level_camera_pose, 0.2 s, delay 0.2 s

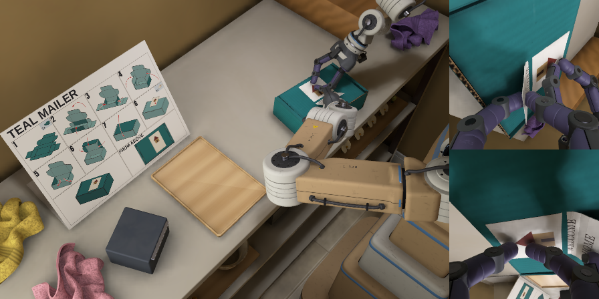R 270 1062 988, -53 83 -15, 33 4 -94, 6, tips 0 -14 142, 0 9 143. L 301 1057 921, 9 61 79, -41 -70 59, 0, tips 0 8 145, 0 -4 145. Base. Camera 1150, 1 81 58, 100 -1 0
R568765497447583485533504406006t500500500i500500500 L575764480509561579459430559000t500500500i500500500 B500500500

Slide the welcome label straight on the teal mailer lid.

R569769496449584484534502406034t500487506i500515504 L575763481510561579460430559009t500507500i500491500
